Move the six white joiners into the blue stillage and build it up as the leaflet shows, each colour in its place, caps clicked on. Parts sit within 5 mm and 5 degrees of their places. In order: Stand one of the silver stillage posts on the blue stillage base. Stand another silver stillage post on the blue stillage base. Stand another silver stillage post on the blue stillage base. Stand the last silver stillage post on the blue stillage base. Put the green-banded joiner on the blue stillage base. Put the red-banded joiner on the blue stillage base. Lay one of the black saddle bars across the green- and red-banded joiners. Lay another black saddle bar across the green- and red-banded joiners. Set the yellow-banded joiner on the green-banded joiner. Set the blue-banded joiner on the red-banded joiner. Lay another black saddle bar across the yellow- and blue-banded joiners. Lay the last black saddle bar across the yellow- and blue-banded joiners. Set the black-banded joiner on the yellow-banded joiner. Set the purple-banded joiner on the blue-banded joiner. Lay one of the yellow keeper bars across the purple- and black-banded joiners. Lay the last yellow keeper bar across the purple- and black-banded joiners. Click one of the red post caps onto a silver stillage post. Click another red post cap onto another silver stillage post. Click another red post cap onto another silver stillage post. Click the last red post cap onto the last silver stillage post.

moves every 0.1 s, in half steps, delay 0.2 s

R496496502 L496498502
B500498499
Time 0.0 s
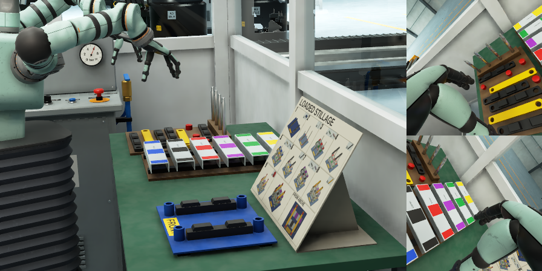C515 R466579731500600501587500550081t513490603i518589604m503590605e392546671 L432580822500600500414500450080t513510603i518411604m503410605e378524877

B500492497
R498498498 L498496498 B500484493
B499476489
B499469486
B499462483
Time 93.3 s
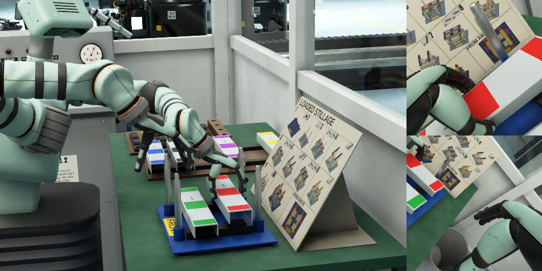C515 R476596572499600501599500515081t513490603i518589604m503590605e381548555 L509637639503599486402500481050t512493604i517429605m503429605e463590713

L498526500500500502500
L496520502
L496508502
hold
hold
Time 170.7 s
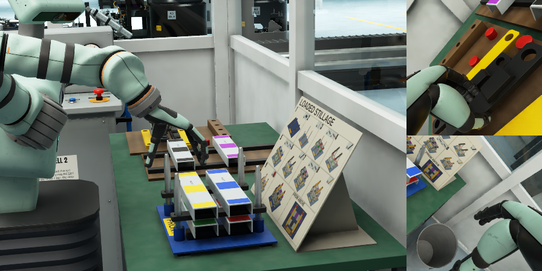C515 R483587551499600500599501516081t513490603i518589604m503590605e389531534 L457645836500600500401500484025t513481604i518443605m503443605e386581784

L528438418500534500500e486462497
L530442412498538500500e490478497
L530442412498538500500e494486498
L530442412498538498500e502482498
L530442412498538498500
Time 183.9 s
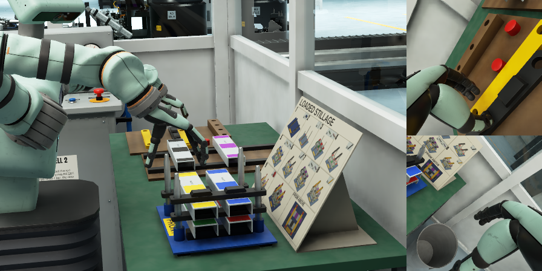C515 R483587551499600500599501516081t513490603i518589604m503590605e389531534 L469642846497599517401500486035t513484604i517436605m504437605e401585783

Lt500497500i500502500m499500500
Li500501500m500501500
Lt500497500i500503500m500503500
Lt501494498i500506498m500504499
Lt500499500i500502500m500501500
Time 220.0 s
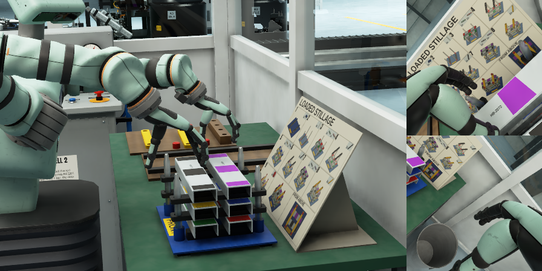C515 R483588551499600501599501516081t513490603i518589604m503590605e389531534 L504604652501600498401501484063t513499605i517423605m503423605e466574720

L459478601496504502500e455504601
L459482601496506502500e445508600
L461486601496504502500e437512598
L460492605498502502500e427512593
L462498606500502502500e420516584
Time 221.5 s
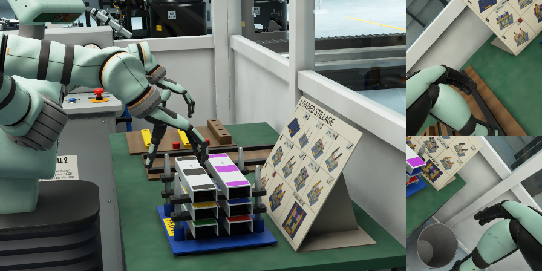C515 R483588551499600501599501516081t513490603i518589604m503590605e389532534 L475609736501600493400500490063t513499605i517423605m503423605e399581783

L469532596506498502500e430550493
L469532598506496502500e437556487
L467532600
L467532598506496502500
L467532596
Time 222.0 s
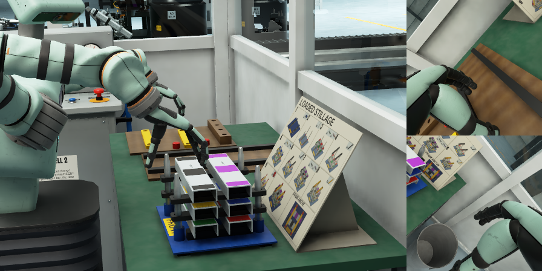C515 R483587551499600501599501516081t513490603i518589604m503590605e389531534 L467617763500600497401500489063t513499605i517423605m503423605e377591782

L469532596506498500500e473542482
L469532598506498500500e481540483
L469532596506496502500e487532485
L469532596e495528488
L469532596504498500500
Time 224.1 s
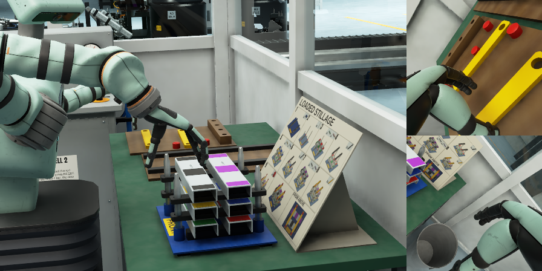C515 R483587551499600500599501516081t513490603i518589604m503590605e390531534 L444643839498600509401500484063t513499605i517423605m503423605e376607778

hold
L498496498
hold
L498506498t500495500i500505500m501505500
L498528498t500490500i500510500m501511500
L498540498t500488500i500511500m500511500
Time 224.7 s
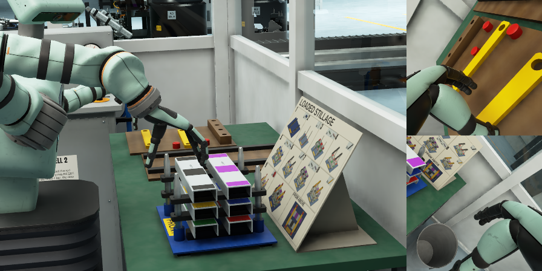C515 R483587551499600500599501516081t513490603i518589604m503590605e390531534 L444643839498600509401500484063t513499605i517423605m503423605e376607778

L500538498500498498500t500496500i500502500m500501500
L500526498i500501500m500501500
L498512496500500500500t500497500i500503500m500503500
Lt500494499i500506499m500504499
Lt500487499i500510499m500505499
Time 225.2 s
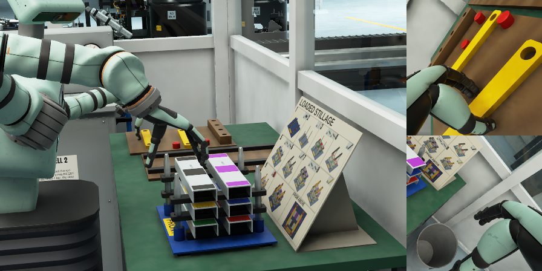C515 R483587551499600500599501516081t513490603i518589604m503590605e390531534 L444653838499600508401500484044t513490605i517432605m504433606e378612775

Lt501483497i500512498m500507499
L498496500t500502500i500498500m500500501
Lt499507501i500494501m500498501
Lt499504501i500498501m500501501
Li500499501m500505500
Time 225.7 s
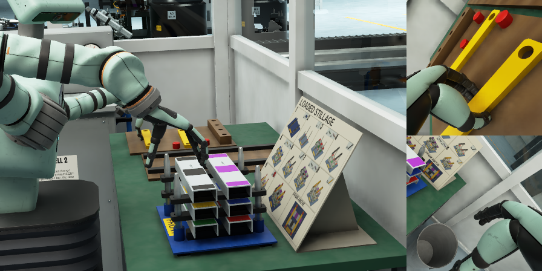C515 R483587551499600500599501516081t513490603i518589604m503590605e390531534 L444653838499600509401500484030t513481604i517439605m504438605e378612775

L498496500m500506500
Lm500506500
Lm500506500
Lm500506500
Lt501493499i500506499m500502499
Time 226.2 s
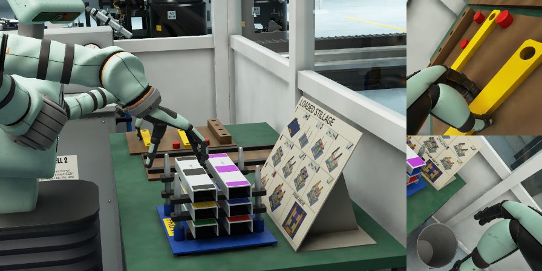C515 R483587551499600500599501516081t513490603i518589604m503590605e390531534 L444652838499600509401500484031t512484605i517437606m504443606e378612776

Lt501485497i500510498m500503498
L498494500t502479495i500513497m500505497
L498472500t501483496m500507497e500496502
L498446496t501483496i500510498m500510497
L504438472500504500500
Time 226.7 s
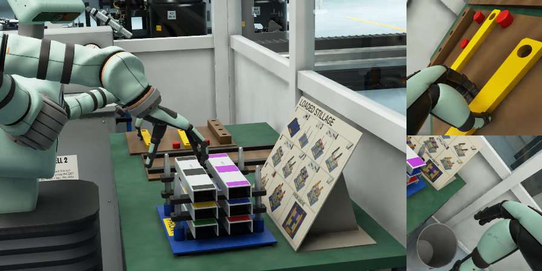C515 R483587551499600500599501516081t513490603i518589604m503590605e390531534 L444652839499600508401500484025t513480604i518442605m503443606e378612776

L512444443500512500500
L518454419500516500500
L523464405498518500500
L525470400498522500500
L526470398498522498500
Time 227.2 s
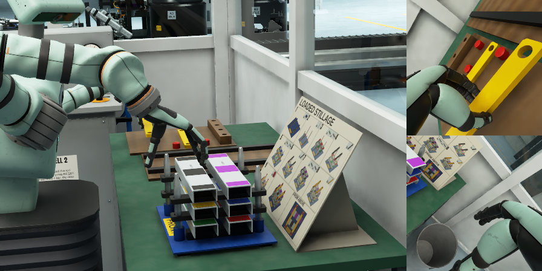C515 R483587551499600500599501516081t513490603i518589604m503590605e389531534 L447638825499600510400500492024t513481605i518443605m503444606e371609776

L526470398498520500500e488498497
L526470398498522500500
L526470398498522500500
L526470398498522500500
L524470397496522500500t500482495
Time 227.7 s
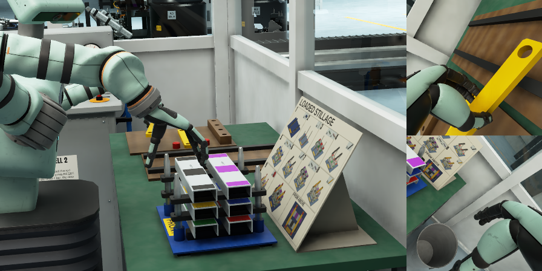C515 R483587551499600500599501516081t513490603i518589604m503590605e390531534 L455631798501600510401500512024t513481605i518443605m503444606e366608775

L524470397496520500500e517490509
L525470400498520498500e525486512
L525470400498522498500e531478514
L526468398498522500500e541474517
L526468398498520500500e549468518
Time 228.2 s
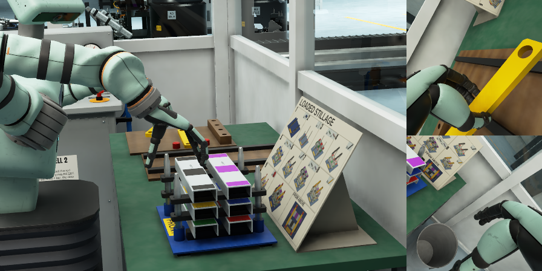C515 R483587551499600500599501516081t513490603i518589604m503590605e390531534 L462624770503600509405500531024t513481605i518443605m503444606e370603778

L524470397498520500500e557472514
L523468399498522498500e563472511
L523468399498522498500e570468509
L523470399498520500500e580474504
L525470400496520500500e588486496
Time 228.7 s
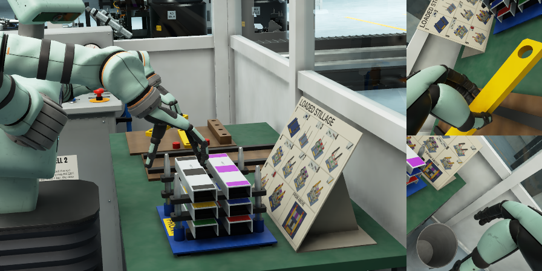C515 R483587551499600500599501516081t513490603i518589604m503590605e389531534 L470616739504600509414499551024t513481605i518443605m503444606e388592783

L528468398496522498500e599496487
L526468398498522498500e606504478
L524468397498522498500e607504468
L526468398498522500500e607502460
L526470398498520500500e606500450
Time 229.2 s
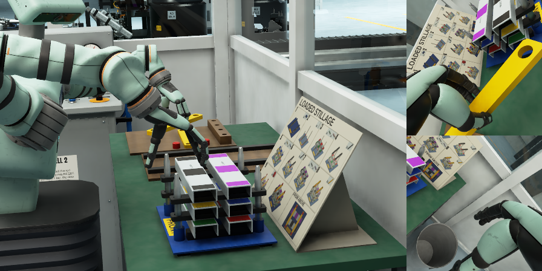C515 R483587551499600500599501516081t513490603i518589604m503590605e389531534 L478608712506600507425500566024t513481605i518443605m503444606e415590778

L524472397498520498500t499482495i499509497m501509496e601500441
L524476397498522498500e593500433
L526480396498522498500e588500426
L526482396498520498500e580498420
L524486395498520500500e572500415
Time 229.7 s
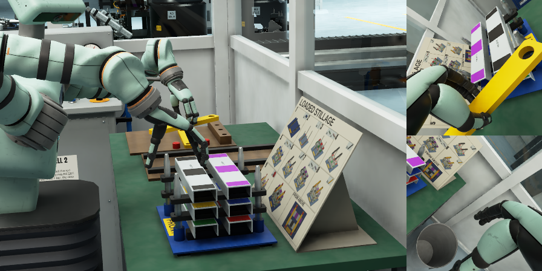C515 R483587551499600500599501516081t513490603i518589604m503590605e389531534 L484603687507600506438499579024t512481604i517444605m504444606e438590766

L524488397498520500500e563500412
L526490398498522498500e555502410
L526494396498522498500e547502405
L524496395498520498500e541502403
L524494395498520498500e533500402
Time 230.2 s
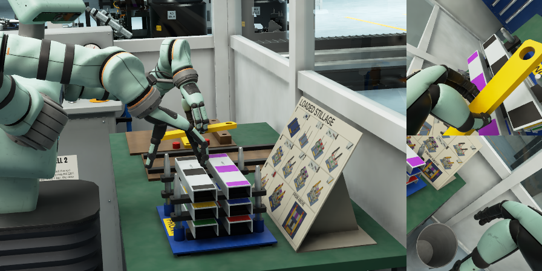C515 R483588551499600500599501516081t513490603i518589604m503590605e389531534 L493601655507600504457499590024t511481604i517444605m504444606e459588737

L524496397498520498500
L524496397498520498500
L523498401498520498500
L521504411498518496500t502482496i500508498
L513520437498512496500
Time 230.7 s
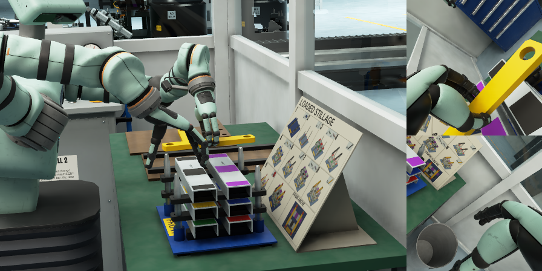C515 R483588551499600500599501516081t513490603i518589604m503590605e389531534 L499601630507600503472499596024t511481604i517444605m504444606e465587715

L507534464498508498500
L501524484
L498506496
L498498502
hold
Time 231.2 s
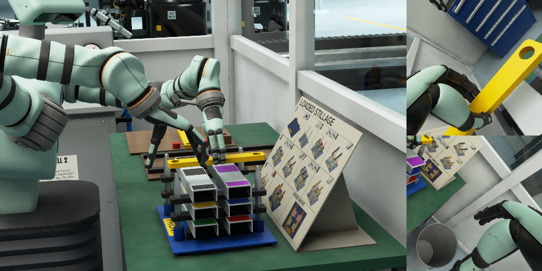C515 R483588551499600501599501516081t513490603i518589604m503590605e389531534 L503607617508600502481500598024t512481605i517444605m504444606e465588701

hold
hold
L496496504
hold
L496494504
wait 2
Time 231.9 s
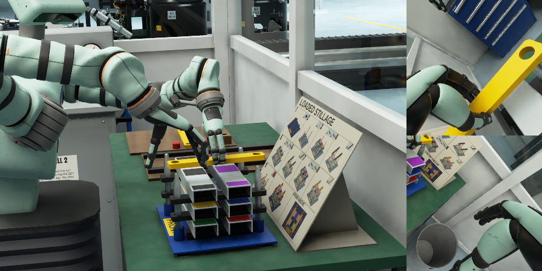C515 R483588551499600501599501516081t513490603i518589604m503590605e389531534 L502607617508600501481500598024t512481605i517444605m504444606e465588701

hold
L500508500500502500500
L502518500502504500500
L500520500
L498520500500502500500
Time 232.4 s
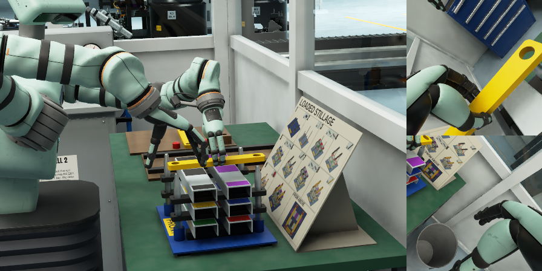C515 R483588551499600501599501516081t513490603i518589604m503590605e389531534 L503609617508600502482500598024t512481605i517444605m504444606e465589700

L496520502
L496520502
L498522502
L498522502
L498512502
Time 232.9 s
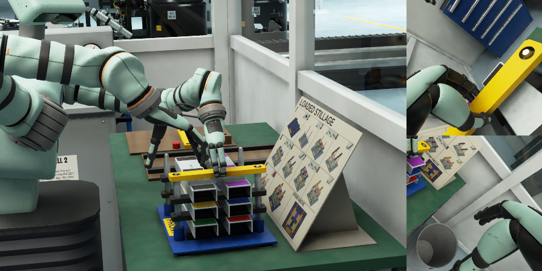C515 R483588551499600501599501516081t513490603i518589604m503590605e389531534 L503616617508600502483499599024t512481605i517444605m504444606e464593700

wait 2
Lt501491498i500504499m500504499
Lt500501500i500501500m500501500
Li500499500m500499500
Lt500501500i500498500m500498500
Lt500501500i500497500m500498500
L498490502t500502500i500497500m500497500
L496464502t500504499i500496500m500494499
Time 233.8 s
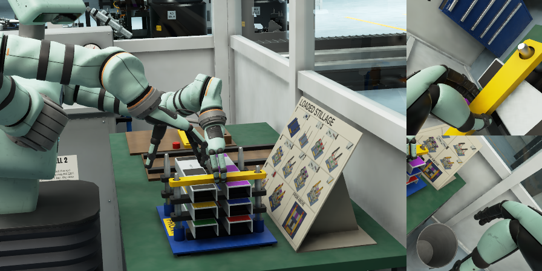C515 R483588551499600501599501516081t513490603i518589604m503590605e389531534 L503618617508600502483499599029t512483605i517442605m503442606e464595701

L495440508t500502499
L494436532500494500500t501500500m500497500
L490448559500488500500i500499500e504486548
L488478585500484500500
L487504601502480500500
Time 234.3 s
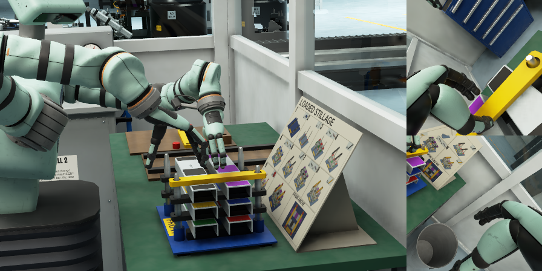C515 R483588550499600501599501516081t513490603i518589604m503590605e389531534 L502608620508600502481499598036t512486604i518437605m503436605e465589703

L486516605502478500500
L486518605502480500500
L486518605502480500500e470522588
L486516605502478500500e464522586
L484516605502478500500e458516583
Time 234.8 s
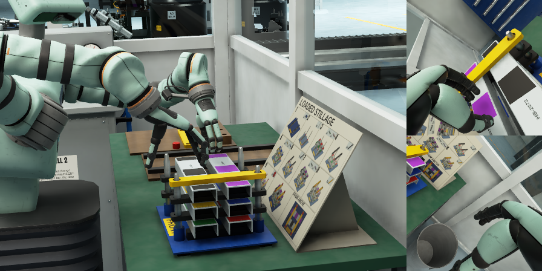C515 R483588551499600501599501516081t513490603i518589604m503590605e389531534 L499608649509600504462499593036t513485605i518437605m503436606e460594732

L484518605502480502500e452512581
L486516605502480502500e448510578
L486518605502480500500e442510574
L486518605502480500500e437508570
L486516605502478500500e433504565
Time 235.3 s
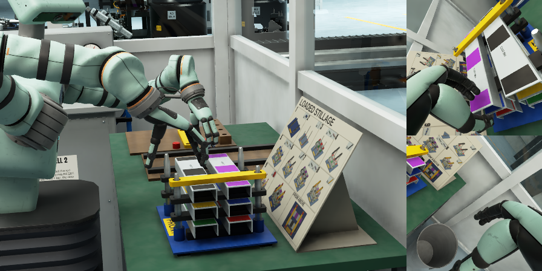C515 R483588551499600501599501516081t513490603i518589604m503590605e389531534 L496613674508599506446499584036t513485605i518437605m503436606e449598751

L486518605504478500500e429502561
L486516605504480500500e426502555
L486516605502480500500
L486518605502478500500
L486516603502478500500
